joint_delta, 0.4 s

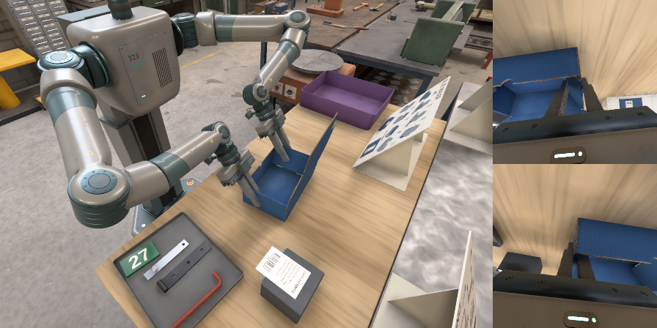R joints 79 30 -100 120 37 -84 96, 623 -87 38, 59 1 -81, -3 100 0, 9. L joints 95 34 -116 126 43 -75 107, 612 141 62, 57 1 -82, -4 100 -2, 31. Torso joints 721. Base. Camera 866 -519 694, -40 59 -70, 83 55 -1

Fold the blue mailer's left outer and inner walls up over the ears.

R500500502499503505498495 L493507492496492505488485 B500500500
